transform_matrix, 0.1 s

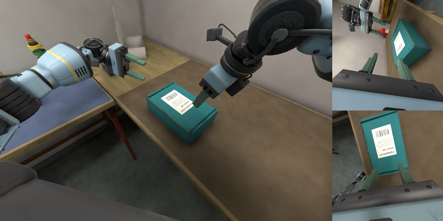R 498 -33 159, 21 27 -94, 81 -58 1, 55. L 603 196 156, -19 -96 -18, 3 18 -98, 55. Base. Head 13 48. Camera 218 17 397, 65 15 -75, 22 -98 0
right matrix: 0.544 0.813 0.206 0.498 0.766 -0.582 0.274 -0.033 0.343 0.008 -0.939 0.159; gripper: 0.055
left matrix: -0.981 0.035 -0.189 0.603 0.192 0.180 -0.965 0.196 0.000 -0.983 -0.183 0.156; gripper: 0.055
base: 0.000 0.000 0.000
head: 0.222 0.844

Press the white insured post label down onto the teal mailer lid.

right matrix: 0.547 0.813 0.198 0.475 0.767 -0.582 0.270 -0.064 0.334 0.004 -0.943 0.162
left matrix: -0.981 0.035 -0.191 0.603 0.194 0.180 -0.964 0.197 0.000 -0.983 -0.183 0.156
head: 0.223 0.844
